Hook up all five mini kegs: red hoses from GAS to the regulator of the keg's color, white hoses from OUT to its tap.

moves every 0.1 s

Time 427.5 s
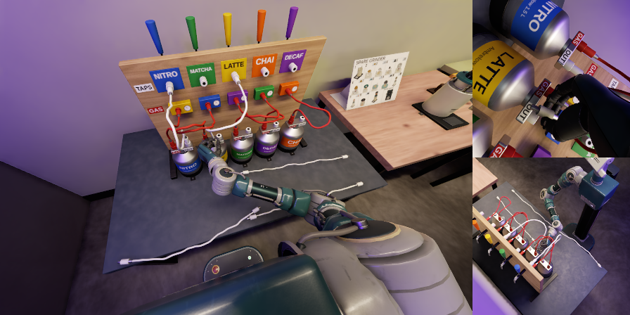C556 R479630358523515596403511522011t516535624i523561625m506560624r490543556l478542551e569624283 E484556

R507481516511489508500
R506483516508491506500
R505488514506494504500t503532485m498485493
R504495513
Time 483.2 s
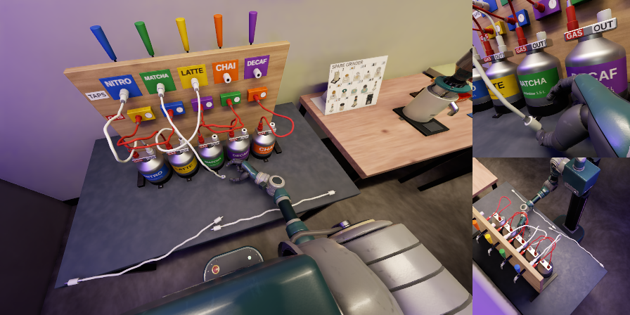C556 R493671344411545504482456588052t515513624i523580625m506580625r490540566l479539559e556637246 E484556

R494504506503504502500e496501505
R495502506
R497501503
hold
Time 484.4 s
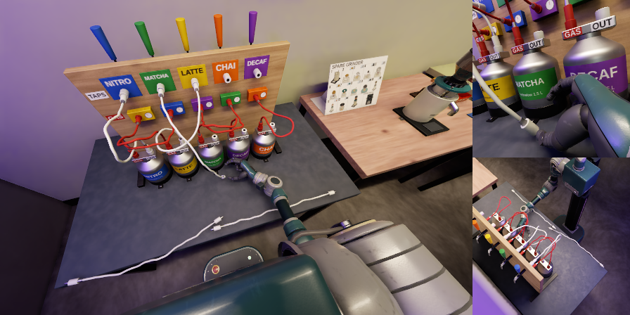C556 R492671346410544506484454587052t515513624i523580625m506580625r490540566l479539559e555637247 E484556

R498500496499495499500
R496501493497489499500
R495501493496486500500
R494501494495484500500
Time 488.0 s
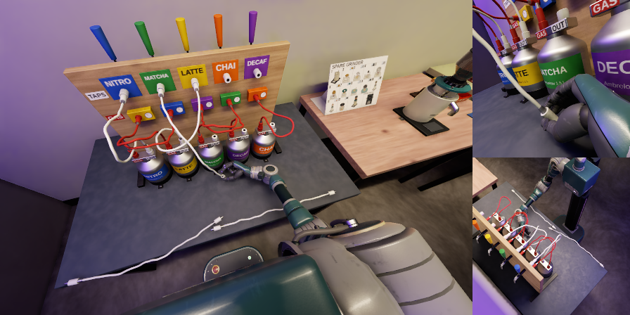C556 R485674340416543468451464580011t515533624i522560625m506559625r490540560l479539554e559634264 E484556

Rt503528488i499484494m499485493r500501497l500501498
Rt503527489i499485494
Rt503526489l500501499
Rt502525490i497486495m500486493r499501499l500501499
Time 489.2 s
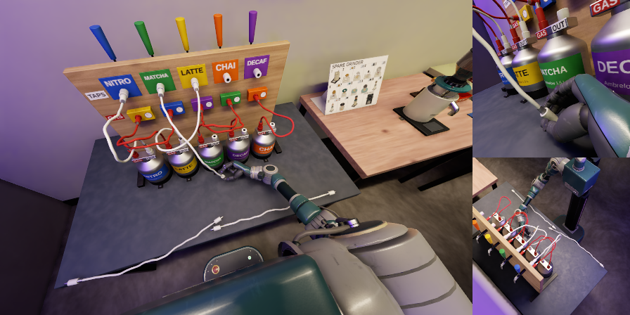C556 R485673340416543468451464580012t515533624i524559625m507559625r490543556l478542551e567630269 E484556

Re516489514
R501498499e514489512
R503494500e511492506
R504490498
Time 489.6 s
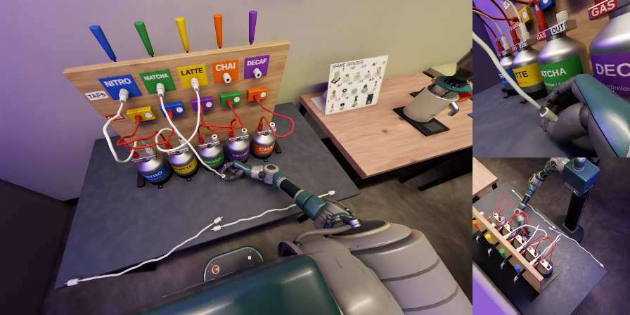C556 R486672340416543468451464580012t515533624i524559625m507559625r490543556l478542551e573626274 E484556

R502488493499501499500
R500488487498503498500
R496489481496506496500
R493489478494509493500
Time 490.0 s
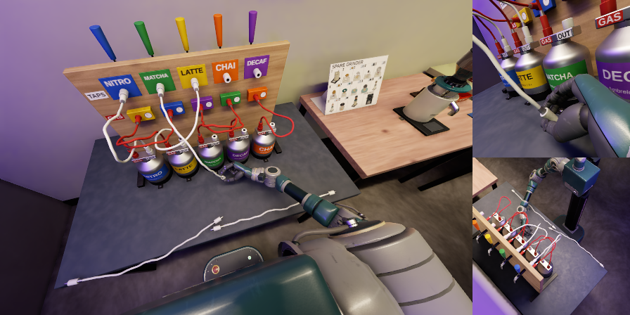C556 R486667334416546471455471584012t515533624i524559625m507559625r490543556l478542551e581624269 E484556

R492489478492513491500
R491489481492515491500t503525490m499486493
R490489484492514492500
R490489488493514493500
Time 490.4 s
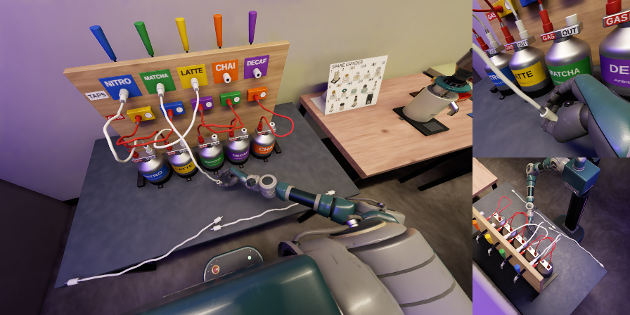C556 R481663327418554482471487595012t515533624i524559625m507559625r490543556l478542551e593614272 E484556

R492489490493515493500e510464545
R492489490492516493500e501474537
R489487491492517493500e493488526
R485483495493519493500e486501517
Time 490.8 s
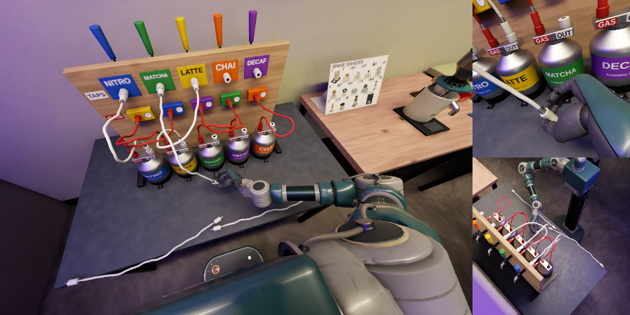C556 R477657324420560497496500600012t515533624i524559625m508559625r490543556l478542551e594603288 E484556

R483480500494520495500
R483478505495520497500
R483477510497520500500e473522503
R484476515500520503500e471524499
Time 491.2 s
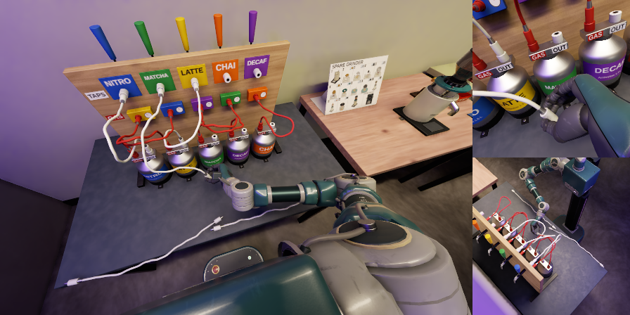C556 R470648328424563516525506597012t515533624i524559625m508560625r490543556l478542551e584609291 E484556

R486474520503521505500
R489471526507522508500t504525490
R495470532510521511500
R502471535513519512500
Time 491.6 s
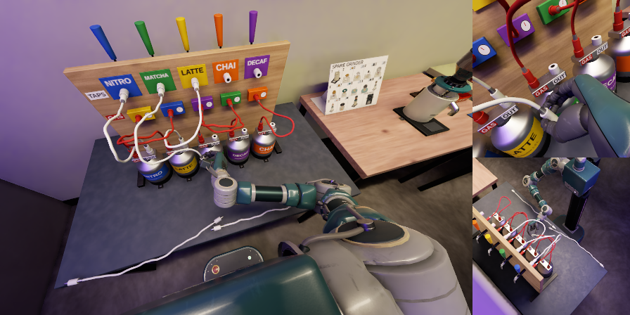C556 R468635342426549546553501584012t515533624i524559625m508560625r490543556l478542551e572618291 E484556

R509473536514516513500
R514476534513513512500
R516479531511509509500
R516483528508506506500e505493506
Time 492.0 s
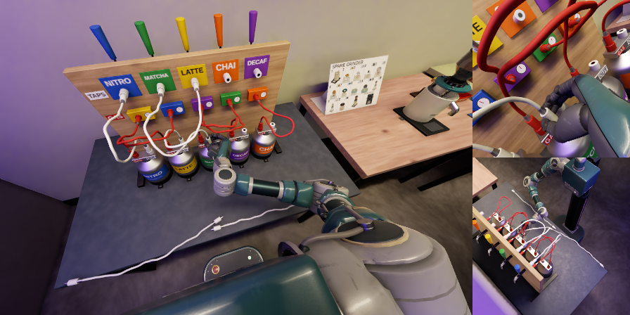C556 R474625358430528565567497574012t515533624i524559625m508560625r490543556l478542551e569619290 E484556

R514487524505504504500e507491507
R510492520503503502500e505493506
R504499514t505525490m498485492
R499503509
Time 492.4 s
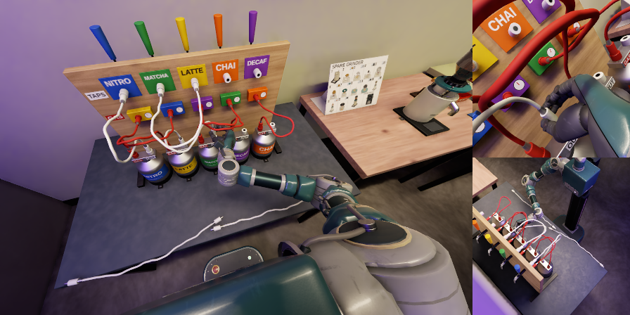C556 R478622366431523569570496571012t515532624i524559625m508559625r490543556l478542551e571617293 E484556

R498502504
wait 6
R499499498
hold
hold
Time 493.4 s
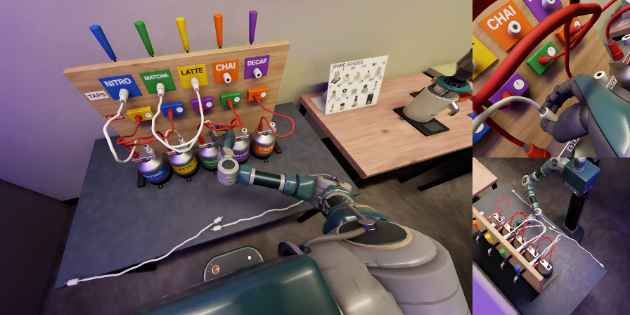C556 R478623367431523569570496571012t516532624i524559625m508559625r490543556l478542551e571617293 E484556

R499502499499500502500
R499504500498500502500
R500505500498500501500
R500504499
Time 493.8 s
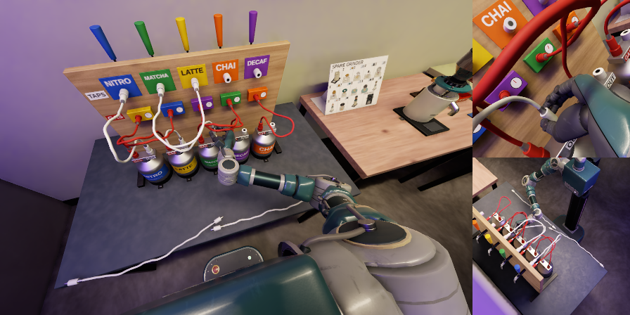C556 R478625367431523568570499571012t516532624i524559625m508559625r490543556l478542551e570617293 E484556

R499505498
R499505498
hold
R499502499
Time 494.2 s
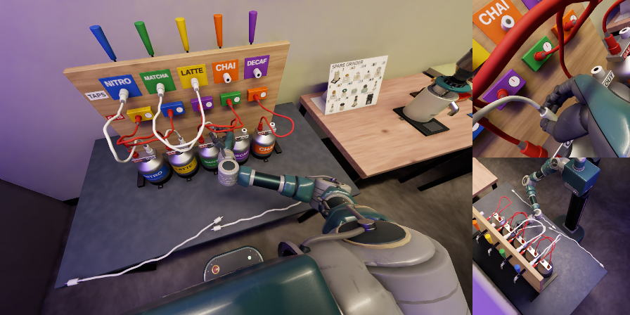C556 R478626367431523568570499571012t516533624i524559625m508559625r490543556l478542551e570618292 E484556

hold
hold
R499504498500500500500t505530487i497485494m498482491
R499507498501500501500t506537481i497482492m497479488
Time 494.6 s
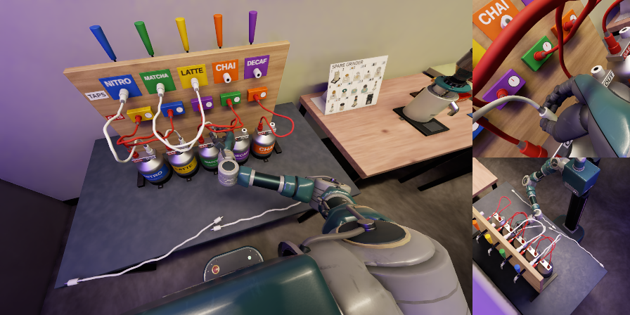C556 R478626367431522569570499571011t517532624i524559625m511559625r490543556l478542551e570618292 E484556

R498511497t506538481
R497514497i496482492m494478487
R497514497
R497515496
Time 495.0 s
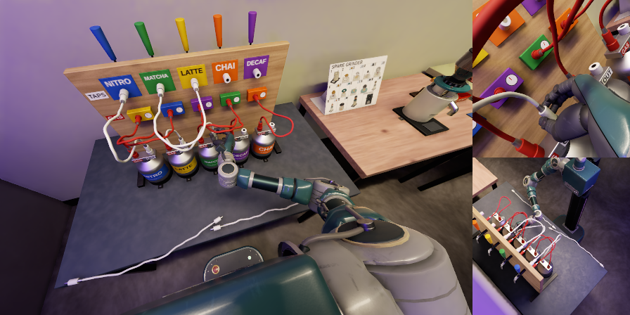C556 R477628367431520569570498571011t520534624i526560625m508560625r490543556l478542551e569619292 E484556

R496515496t501537480i494480491m497480490
R496514496
hold
hold
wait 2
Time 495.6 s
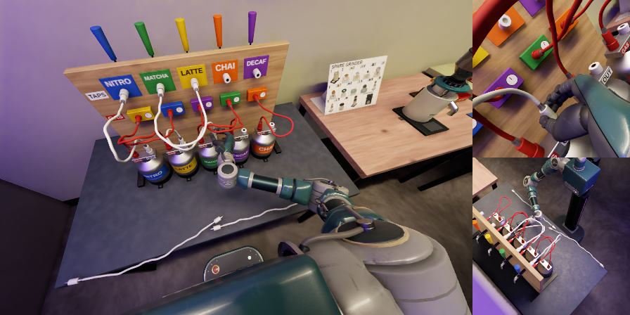C556 R477629368431519570570497571010t519536623i523562626m508561626r490543556l478542551e569619292 E484556

hold
R498504498498500500500t500519492i499488496m498489495
R499496498500500500500t500499500i500499500m500499500
R499495499i500501500m500501500
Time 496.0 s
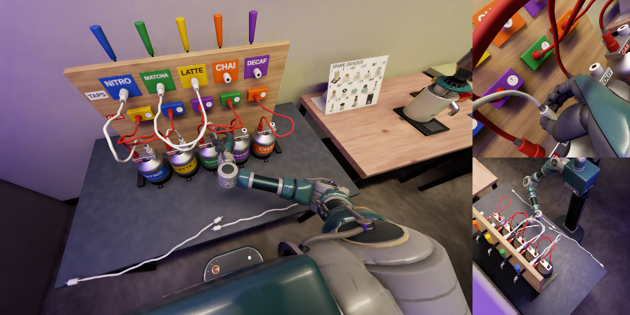C556 R477627367431519570571497571014t517533623i523562626m507562626r490543556l478542551e569619291 E484556

R499496499501500501500t502499500i499502500m501501500
R500496498504500502500t502500500i500503500m500502500e502498501
R500496498508499503500t502499500i500503500m500502500
R500497499510499504500t501498500m500503500
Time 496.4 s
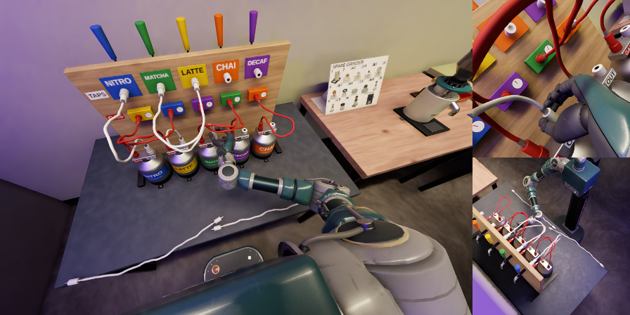C556 R478626367430511570570494571018t519531624i523566626m507564626r490543556l478542551e570619291 E484556

R500498499509500504500t501498499
R500499498506500502500
Rt501499499
Rt501500500
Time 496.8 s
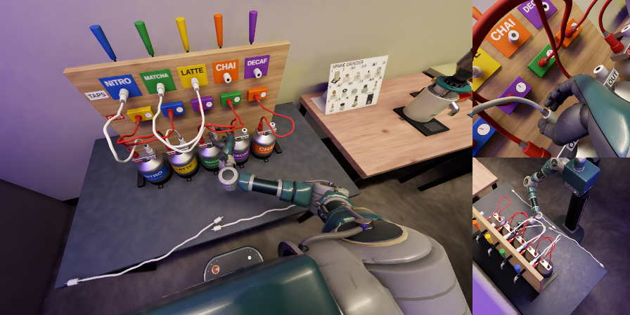C556 R478625366430505571570490571022t520529623i523566626m508566626r490543556l478542551e570620289 E484556

Rt500501500
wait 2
R500499498503500500500
R500499498506500500500
R500499498505500500500
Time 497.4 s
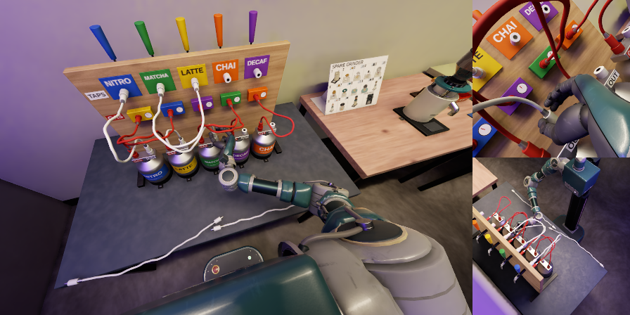C556 R478625366429502571570487570021t520530623i523566626m508566626r490543556l478542551e569620289 E484556

hold
hold
R499500499
Rt495498501i501496499m499495499r500497510l501497509
Rt495504501i501494499m499493499
